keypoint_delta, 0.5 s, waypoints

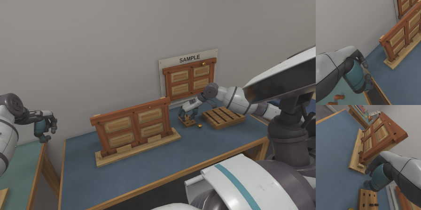R 138 691 992, -10 96 25, -99 -9 -7, 24, tips 21 36 154, 34 80 155, 9 80 155. L -514 476 618, -1 100 1, 8 1 -100, 12, tips 24 -36 133, 26 -81 135, 9 -55 93. Base. Camera 1610, -4 50 87, 100 9 0

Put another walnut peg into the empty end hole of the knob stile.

R539514631501507462510508468t500500500i500500500m500500500 L500500500499500504500500495t500500500i499500500m500500500 B500500500
